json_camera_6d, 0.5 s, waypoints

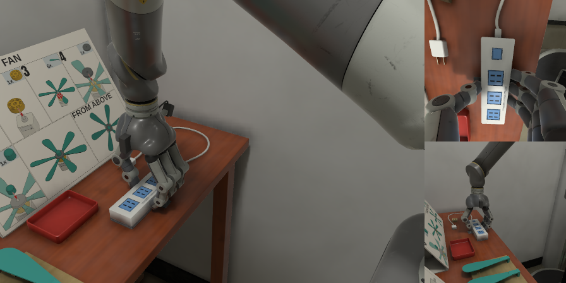R -133 92 808, -2 84 54, 88 27 -38, 48, tips 0 -37 176, 30 35 178, 0 35 178, -30 34 178. Camera 547, 2 -84 -54
{"arm": {"position": [-0.133, 0.092, 0.808], "rotation": [0.467, -0.467, 0.751, 0.884, 0.268, -0.382], "gripper": 0.048, "thumb": [0.000, -0.037, 0.176], "index": [0.030, 0.035, 0.178], "middle": [0.000, 0.035, 0.178], "ring": [-0.030, 0.034, 0.178]}}

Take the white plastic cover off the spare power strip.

{"arm": {"position": [-0.132, 0.074, 0.797], "rotation": [0.467, -0.467, 0.751, 0.884, 0.269, -0.382], "gripper": 0.033, "thumb": [0.000, -0.009, 0.166], "index": [0.030, 0.019, 0.174], "middle": [0.000, 0.019, 0.174], "ring": [-0.030, 0.019, 0.174]}}
